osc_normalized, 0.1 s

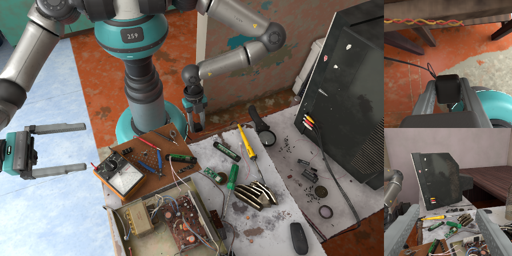R 457 -144 1020, 4 100 -7, 99 -5 -13, 80. L 239 174 653, 29 4 -95, 15 -99 0, 33. Camera 780 19 1535, -52 13 -84, 22 98 1

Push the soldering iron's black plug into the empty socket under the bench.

[0.000, 0.000, 0.000, 0.000, 0.000, 0.000, -1.00, 0.000, 0.000, 0.000, 0.000, 0.000, 0.000, 1.00]
